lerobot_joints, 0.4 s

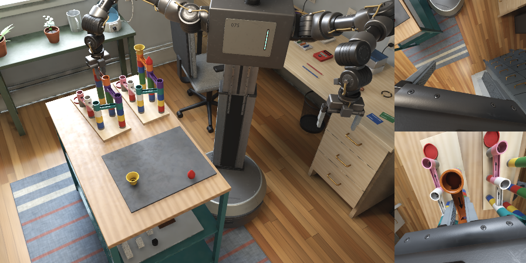R joints 58 119 -95 104 -55 6 33, 89 -706 249, 0 -1 -100, -69 72 -1, 21. L joints 130 32 -129 91 -75 32 141, 539 330 476, 1 0 -100, 0 100 0, 110. Torso joints 914. Base. Camera 1524 -93 1368, -70 -5 -71, -11 99 3
{"right_j1.pos": 58.1, "right_j2.pos": 119.1, "right_j3.pos": -94.7, "right_j4.pos": 103.9, "right_j5.pos": -55.0, "right_j6.pos": 6.5, "right_j7.pos": 32.8, "right_grip.pos": 19, "left_j1.pos": 129.6, "left_j2.pos": 32.2, "left_j3.pos": -128.7, "left_j4.pos": 90.9, "left_j5.pos": -74.8, "left_j6.pos": 32.4, "left_j7.pos": 141.5, "left_grip.pos": 100, "t1.pos": 914.0, "forward.pos": 0.0, "left.pos": 0.0, "turn_left.pos": 0.0}

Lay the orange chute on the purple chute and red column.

{"right_j1.pos": 58.0, "right_j2.pos": 118.8, "right_j3.pos": -94.9, "right_j4.pos": 103.6, "right_j5.pos": -55.0, "right_j6.pos": 6.8, "right_j7.pos": 32.3, "right_grip.pos": 40, "left_j1.pos": 129.5, "left_j2.pos": 32.2, "left_j3.pos": -128.7, "left_j4.pos": 91.0, "left_j5.pos": -74.8, "left_j6.pos": 32.4, "left_j7.pos": 141.5, "left_grip.pos": 100, "t1.pos": 914.1, "forward.pos": -0.1, "left.pos": 0.0, "turn_left.pos": 0.0}
